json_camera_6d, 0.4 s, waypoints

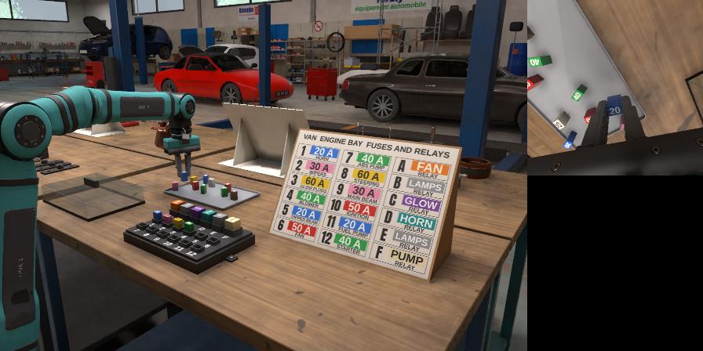R -267 -9 1437, 1 96 29, -84 17 -52, 19. Base. Camera 483, -1 -96 -28
{"arm": {"position": [-0.267, -0.009, 1.437], "rotation": [0.548, 0.236, -0.803, -0.836, 0.168, -0.522], "gripper": 0.019}, "base": [0.000, 0.000, 0.000]}

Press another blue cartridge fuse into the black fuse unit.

{"arm": {"position": [-0.226, 0.000, 1.282], "rotation": [0.119, 0.288, -0.950, -0.993, 0.045, -0.111], "gripper": 0.000}, "base": [0.000, 0.000, 0.000]}
